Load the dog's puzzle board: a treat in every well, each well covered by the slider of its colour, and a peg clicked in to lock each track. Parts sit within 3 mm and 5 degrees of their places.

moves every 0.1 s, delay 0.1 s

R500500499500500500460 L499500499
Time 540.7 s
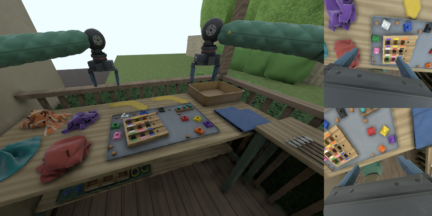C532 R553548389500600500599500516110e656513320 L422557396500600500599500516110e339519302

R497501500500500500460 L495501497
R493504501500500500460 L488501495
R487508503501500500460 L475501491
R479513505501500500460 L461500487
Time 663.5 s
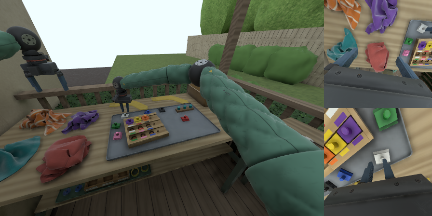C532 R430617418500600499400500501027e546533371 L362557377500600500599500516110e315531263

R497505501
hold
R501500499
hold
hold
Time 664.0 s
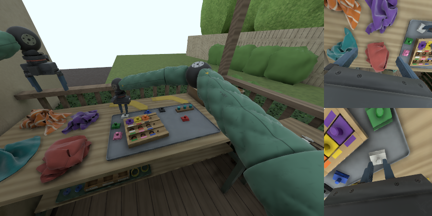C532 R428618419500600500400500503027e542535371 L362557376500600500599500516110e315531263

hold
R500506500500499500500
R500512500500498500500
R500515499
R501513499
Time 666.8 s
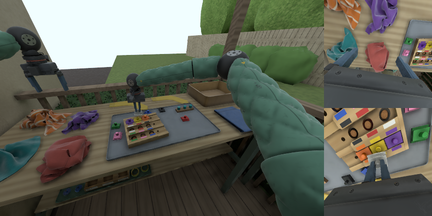C532 R460608406499600501402500480014e578524368 L362557377500600500599500516110e315531263

R549503480500491499500
R547507481500492500500e542502489
R539514484499493500500e533506491
R531518488499495500500
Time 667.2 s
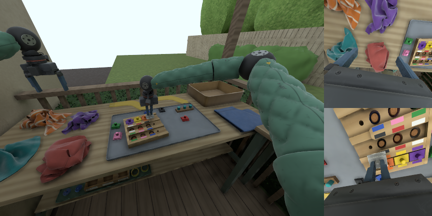C532 R481609398500600501405500467014e599524363 L362557377500600500599500516110e314531263

R521517491500497500500
R513511495500498500500
R507505497
hold
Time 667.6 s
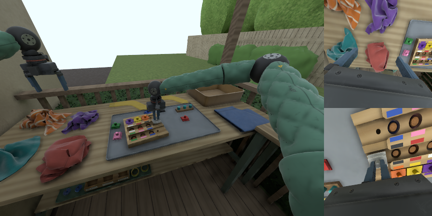C532 R490615394500600500408500462014e608527361 L361557377500600500599500516110e314531263

hold
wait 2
R500504499
R500508499500499500500
R501509499
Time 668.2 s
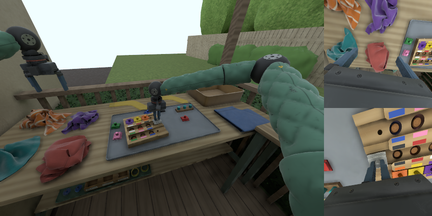C532 R491616394500600500408500462014e608527361 L362557377500600500599500516110e314531263

R501507500
R501504500
hold
R501501499
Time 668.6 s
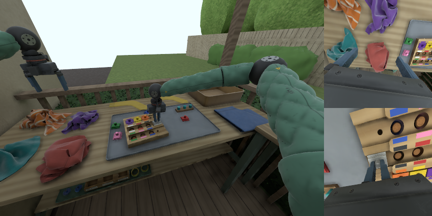C532 R491619394500600500408500461014e608529361 L362557377500600500599500516110e314531263

hold
hold
R495501497500500500513
R488501494
R478501489
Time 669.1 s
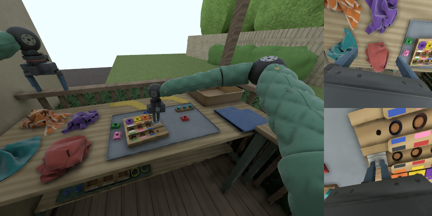C532 R489619393500600500408500461026e607529362 L361557377500600500599500516110e314531264

R470500486e472496509
R467500485
R467500485
R467501485
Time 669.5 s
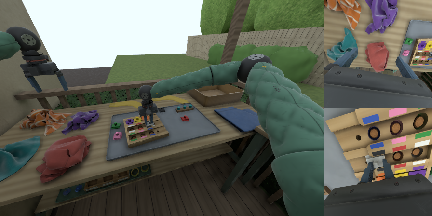C532 R478619388500600500408500461027e596528365 L361557377500600500599500516110e314531263

R467501485
R467500485
R466500484e465499506
R470500485
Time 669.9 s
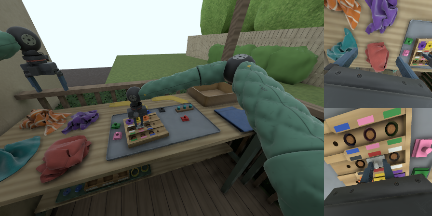C532 R461619381500600500408500461027e582528368 L362557377500600500599500516110e314531263

R473500487
R483501492
R491500495
R496500497
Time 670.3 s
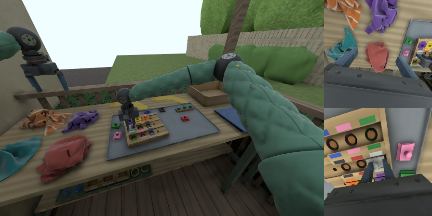C532 R451619377500600500408500461027e572527370 L362557377500600500599500516110e315531264

hold
R503500500
R505500501
R504500501
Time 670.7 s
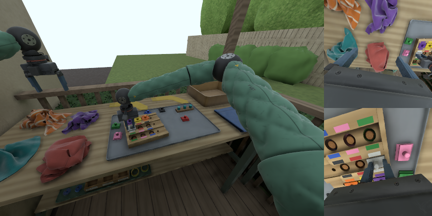C532 R450619377500600500408500461027e571527370 L362557377500600500599500516110e315531264

hold
hold
R501492499
R502484499
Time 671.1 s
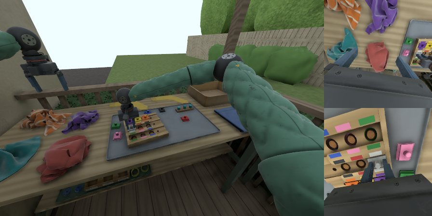C532 R451619377500600500408500461027e571527370 L362557377500600500599500516110e315531263

R503485500
R504491500
R511496503500501500500
R520499507
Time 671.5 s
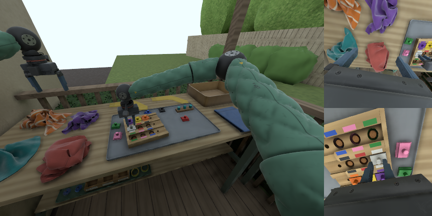C532 R452613377500600500408500461027e573525369 L362557377500600500599500516110e315531264

R532500511500502500500e526500496
R540500514500503500500e534499494
R547500517500503500500e539503493
R552501519500503500500e543504491
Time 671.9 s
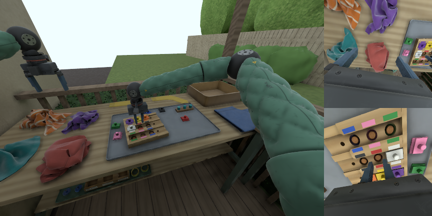C532 R466613383500600500407500464027e585524367 L362557377500600500599500516110e315531264

R553501519500503500500
R553500519500503500500
R553501519500503500500
R553501519500503500500e537504485
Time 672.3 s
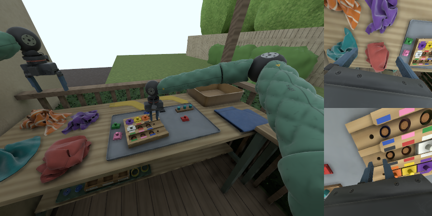C532 R489613392500600500405500469027e605526362 L362557377500600500599500516110e314531263

R553500520500503499500
R553499520500503499500
R553500519500503500500
R554501519500503500500e533507482
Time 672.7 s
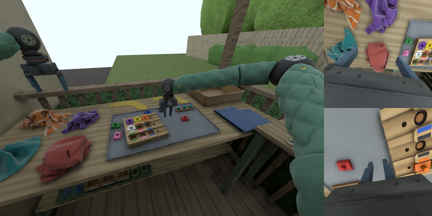C532 R509613400500600500404500472027e623528354 L361557377500600500599500516110e314531263

R552501519501503500500e530505482
R549502518501503500500e527506483
R543507515500503500500
R535512512
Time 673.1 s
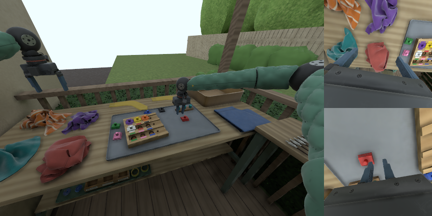C532 R534614409500600500403500478027e638530345 L361557377500600500599500516110e314531263

R522513508500501499500
R513511505
R506506502
hold
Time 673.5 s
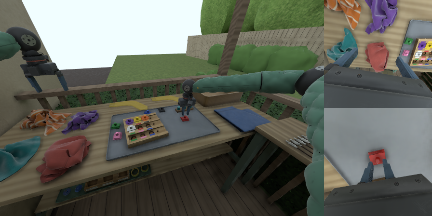C532 R543619412500600500402500479027e643534342 L361557377500600500599500516110e314531263

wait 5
R500500499
hold
hold
hold
R500507499
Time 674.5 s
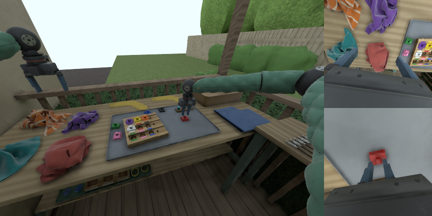C532 R543619412500600500402500479027e643534342 L361557377500600500599500516110e314531263

R499513498500501501500
R500515499
R501513499
R500508499
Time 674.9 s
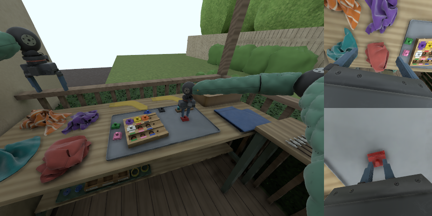C532 R542623412500600500402500480027e643536342 L361557377500600500599500516110e314531263

hold
hold
R501500499501500500473
hold
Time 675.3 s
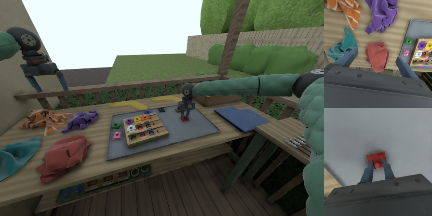C532 R542625412500600500402500480027e643537343 L361557377500600500599500516110e314531263

R501500499500500500500
hold
hold
hold
R500492499e497494501
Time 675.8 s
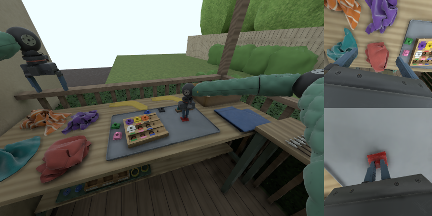C532 R542625412500600500402500480014e643537343 L361557377500600500599500516110e314531263

R498483498e496491501
R491475496500499500500e494488502
R484473493500498500500
R475481490500497500500
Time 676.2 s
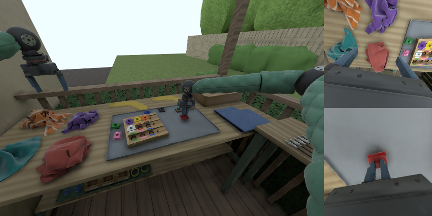C532 R540618412500600500402500479014e642533342 L361557377500600500599500516110e314531263

R467494488500496500500
R460500485500496500500
R455500483500495500500e468494520
R452500482500495500500e465491520
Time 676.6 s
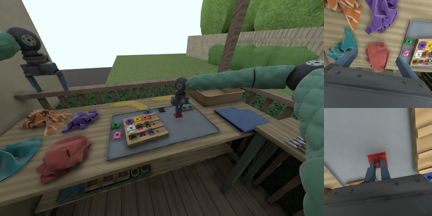C532 R526613407500600500403500474014e634530347 L361557377500600500599500516110e314531263

R451500482500495500500
R454500482500495501500
R458501483500495501500
R464503486500496500500
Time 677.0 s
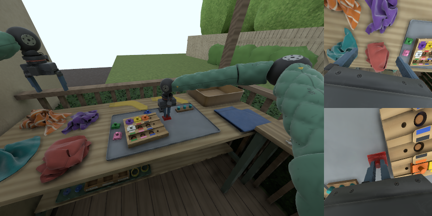C532 R505613399500600500406500467014e620527356 L361557377500600500599500516110e314531263

R471504489500497500500e473499512
R481506492e481500508
R490507495500499501500
R496506497
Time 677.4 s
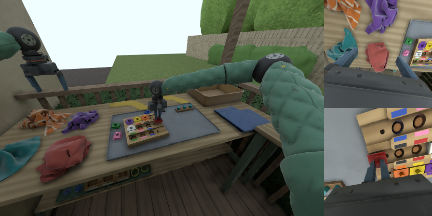C532 R492615394500600500407500462014e609527360 L362557377500600500599500516110e314531263

hold
hold
hold
hold
hold
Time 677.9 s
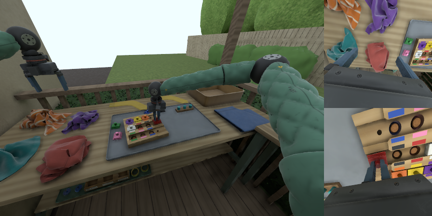C532 R491616394500600500408500462014e608527361 L362557377500600500599500516110e314531263

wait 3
R502500500
hold
R501500499
hold
R501501499
R501504499
R501507499
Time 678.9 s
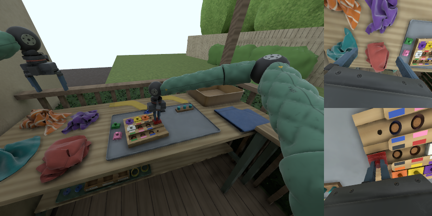C532 R491616394500600500408500462014e608527361 L362557377500600500599500516110e314531263

R501508499
R501507499
hold
hold
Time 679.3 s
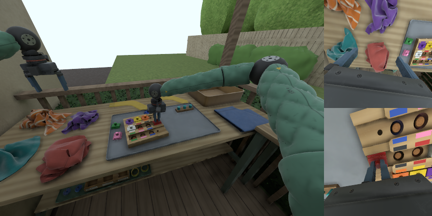C532 R491619394500600500408500462014e608529361 L362557377500600500599500516110e314531263

hold
R494501497500500500513
R486501493
R476500489
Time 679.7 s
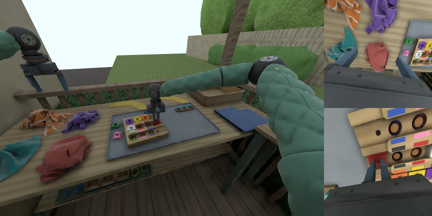C532 R489619393500600500408500462024e607529362 L361556377500600500599500516110e314531263

R468500486e468497510
R464500484
R464500483
R467500485
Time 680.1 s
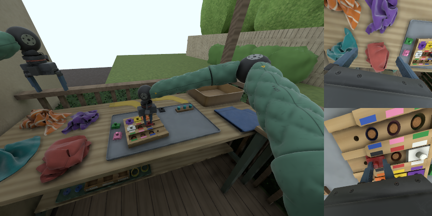C532 R475619387500600500408500462027e595528365 L362557377500600500599500516110e314531263

R471501486
R480501490
R488500493
R495500497
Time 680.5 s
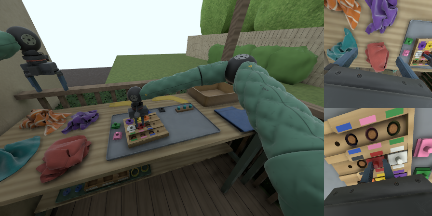C532 R463619382500600500408500462027e584528368 L362557377500600500599500516110e315531263

hold
R503500500
R505500501
hold
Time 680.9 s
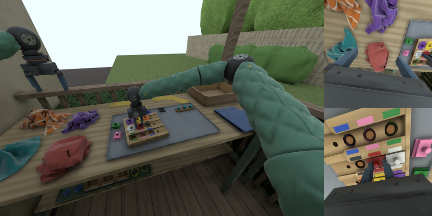C532 R463619382500600500408500462027e583528368 L362557377500600500599500516110e315531264

hold
hold
R502491499
R502483500500499500500e498491498
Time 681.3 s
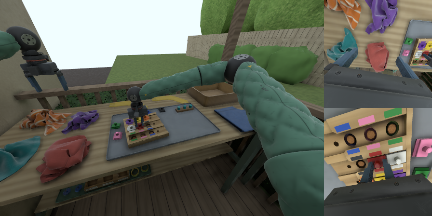C532 R463619382500600500408500462027e583528368 L362557377500600500599500516110e315531263

R503483502500498500500
R505487506500495500500
R509493513500491500500
R512498518500487500500
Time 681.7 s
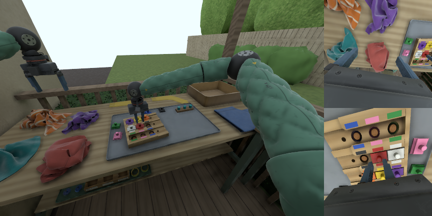C532 R465612385500600500410500456027e585525367 L362557377500600500599500516110e315531264

R515500522500484500500
R517500525500482500500
R517500526501481500500
R517501526501481500500
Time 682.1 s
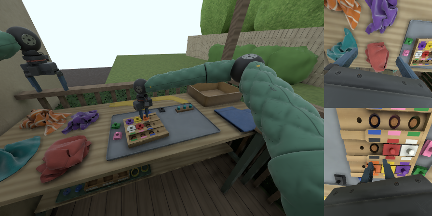C532 R471612395500600500424500435027e590528367 L362557377500600500599500516110e314531263

R517500526500482500500
R517500526500482500500e506507500
R517500526500482500500e505506500
R517501526500482500500e506508500
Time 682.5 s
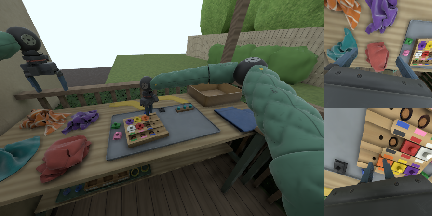C532 R477612405500600500442500419027e594531366 L362557377500600500599500516110e314531263

R517501526501481500500e504509501
R517501526501481500500e503509501
R516500526500482500500e502508501
R517500526500482500500
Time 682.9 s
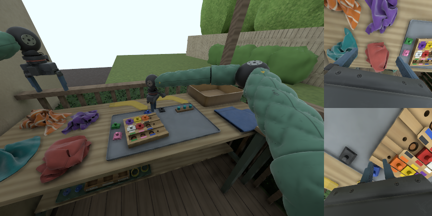C532 R485612418500600500470500404027e597534366 L362557377500600500599500516110e314531263

R517499526500482500500
R517500525500481500500
R517502525501482500500
R517504526501482500500
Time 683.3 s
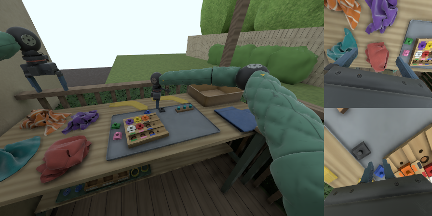C532 R491612429500600500495500400027e599537366 L362557377500600500599500516110e314531263

R516510524500483500500
R514515521500485500500
R510515514500489500500
R506510508501493500500
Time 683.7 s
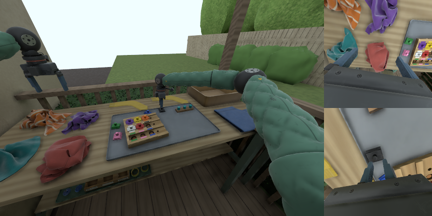C532 R498617440500600500522499402027e599542367 L362557376500600500599500516110e314531263

R503505503
hold
hold
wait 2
R501507500
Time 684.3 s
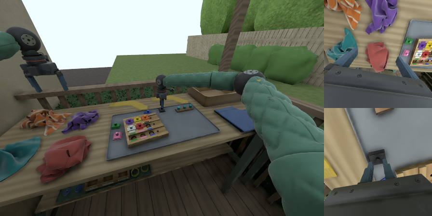C532 R499619442500600500526500404027e599543367 L362557376500600500599500516110e314531263

R501513500500500501500
R501515499
R501512499
R501507499
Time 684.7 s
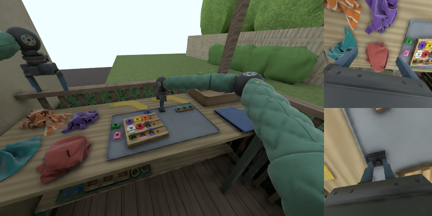C532 R499623442500600500526500404027e599546367 L362557376500600500599500516110e314531263

hold
hold
R501501499500500500473
hold
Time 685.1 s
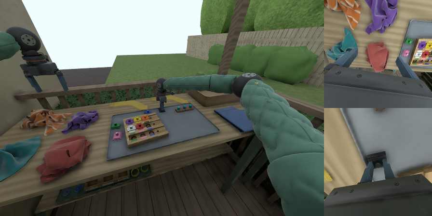C532 R499625442500600500526500404027e599547368 L362557376500600500599500516110e314531263

hold
hold
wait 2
R501490499e495494501
R501480497500502500500
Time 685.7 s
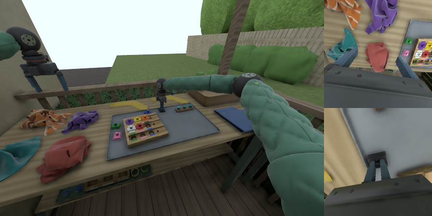C532 R499625442500600500526500404014e599547368 L362557376500600500599500516110e314531263

R500473493500506500500
R499474488500509500500
R498482483500514500500
R497494479499518500500
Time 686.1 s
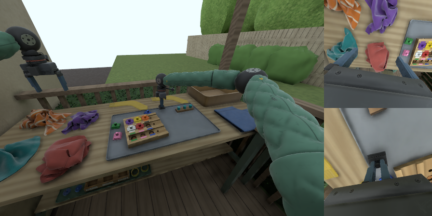C532 R498615439500600500518500402014e600541366 L362557376500600500599500516110e314531263

R497501477499519500500
R498501477500519500500
R498500476500519500500e504492497
R497499476500519500500
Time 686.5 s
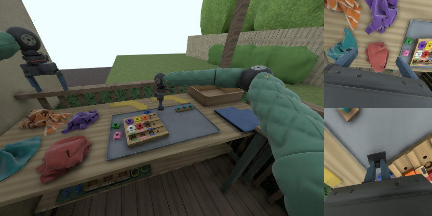C532 R497613430500600500490500400014e603538365 L362557377500600500599500516110e314531263

R496499477500519500500
R497501478500519500500
R498501478500519501500
R497500477500519501500
